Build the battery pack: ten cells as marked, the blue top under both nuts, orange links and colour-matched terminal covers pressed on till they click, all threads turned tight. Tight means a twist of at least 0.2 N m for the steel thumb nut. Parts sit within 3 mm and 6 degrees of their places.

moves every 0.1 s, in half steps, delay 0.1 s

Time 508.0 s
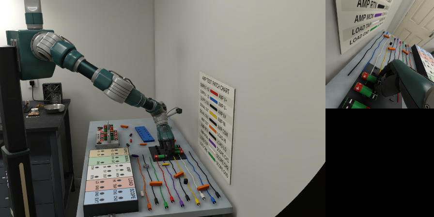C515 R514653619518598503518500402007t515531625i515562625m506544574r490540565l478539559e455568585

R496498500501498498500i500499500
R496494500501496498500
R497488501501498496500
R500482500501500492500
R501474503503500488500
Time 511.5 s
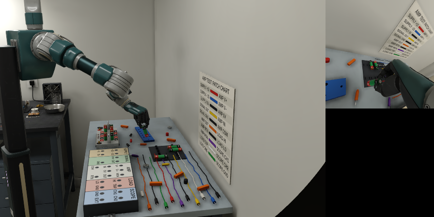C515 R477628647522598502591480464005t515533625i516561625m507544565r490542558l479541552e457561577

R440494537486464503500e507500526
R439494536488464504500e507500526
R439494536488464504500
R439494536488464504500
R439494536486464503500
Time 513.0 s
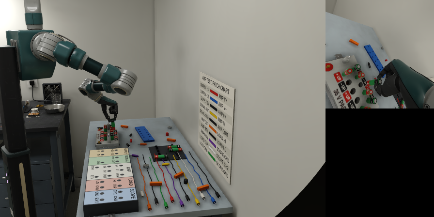C515 R433629675520597485579493560005t515533625i516561625m507544565r490542558l479541552e459565607

R490532503498492499500
R496520499
Rt500507498
hold
hold
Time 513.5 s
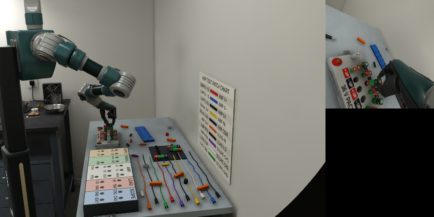C515 R431635675521597484576494565005t516533624i516561625m507544565r490542558l479541552e457568608

R500500500500500504500
R502502501498500510500
R502504501498500510500
R499506502500500506500
R497508501
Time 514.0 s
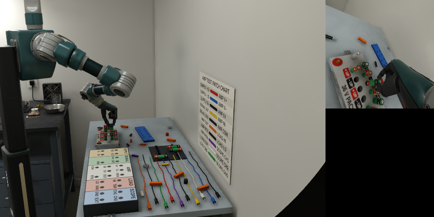C515 R432635675515598484576499565005t516533624i516561625m507544565r490542558l479541552e458567606

R498508499
R498510499
R496510500
R496512500
R496512500
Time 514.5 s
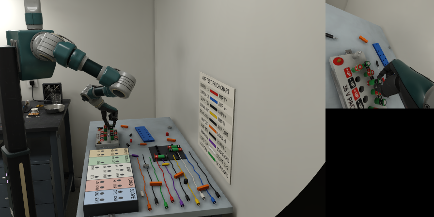C515 R432638676515598484576499565005t516533624i516561625m507544565r490542558l479541552e458568606

R498512499e501498503
R498510499
R497508501
R496508500
R497508501
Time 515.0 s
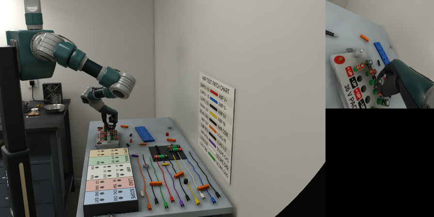C515 R432641675515598484576499565005t516533624i516561625m507544565r490542558l479541552e457569606

R497508501
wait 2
Rt500508498i501492498
Rm500501499r499501499l500501499
hold
Rm500501499r500501498
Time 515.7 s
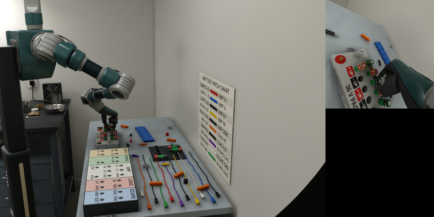C515 R432642676515598484576499565005t515533624i515561625m507545564r490543557l479541552e457570607

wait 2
R498500499t501505499i501495499
Rt500501500i500499500r499500500
R498500499500498500500t500499500i500501500
Rt500499500i500501500
Rt500498500i500502500
R497496501t500498500i500503500
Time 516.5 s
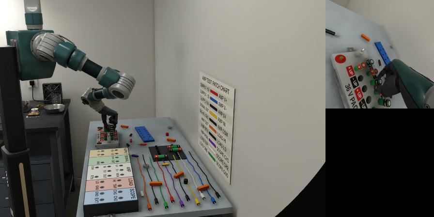C515 R432642675515598484576499565008t515531625i515563625m507545564r489543556l478542551e457569606

R501480498500504500500t500498500
R507464492500512500500t500498500i500501500m500498503r501499504l501498502
R523464481501524498500m500500504l501498503
R537476467501532498500m500499504r501497504l501498504
R544490459500536500500r500498504l500499505
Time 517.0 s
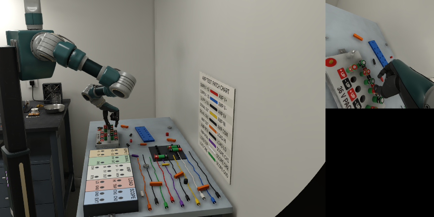C515 R436636673513598483583499556011t515529625i516565626m507545567r490542560l479540554e458568604

R547498458500538500500m499498505e504490467
R548502461501538498500l500500503
R548504461501538498500r500500502
R547504458500538500500m500500502r500500502l500500501
R547504458500538500500r500500502
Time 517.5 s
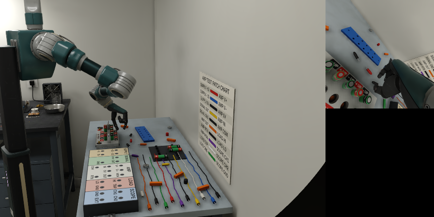C515 R448636661507598481597498524010t515529625i516565626m506542572r490540564l479539559e458566595

R546504460501538498500m500501502e502490473
R546504460501538498500
R546504460500538500500
R547504458500538500500
R547504458500538500500
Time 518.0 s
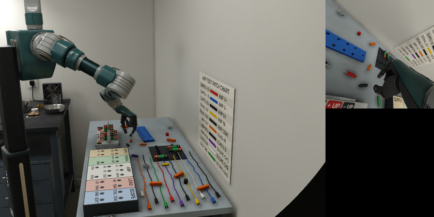C515 R461638650499598480599499490011t515529625i516565626m506543574r490540566l478539559e458565587

R549504457501538498500
R548504459501538498500e502488479
R547504458500538500500
R546502460500536500500
R547504458501536498500
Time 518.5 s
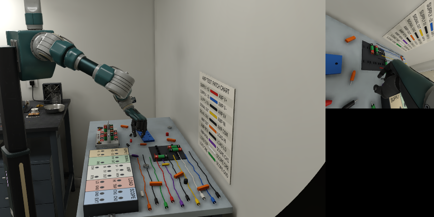C515 R473639639493598483590499456011t515529625i516565626m506543574r490540566l478539559e458562581

R547504458501538498500
R547504458500538500500
R547502458500538500500
R547504458501538498500
R547504458501538498500e502490494
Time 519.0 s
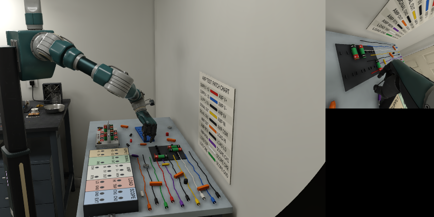C515 R486640627488598487570499428011t515529625i516565626m506543574r490540566l478539559e457561577

R547504458502538501500
R547502456500536500500
R547504456501536498500
R547506458501538498500
R544510459500538500500
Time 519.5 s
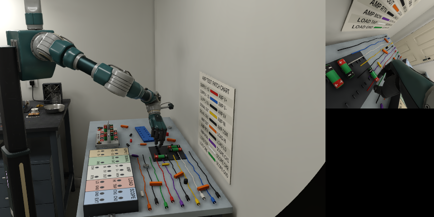C515 R499642616485599493542500409011t515529625i516565626m506543574r490540566l478539559e457560577

R537516465500532500500
R528522472501526498500
R516526482501518498500
R505526493
R498518499500502500500
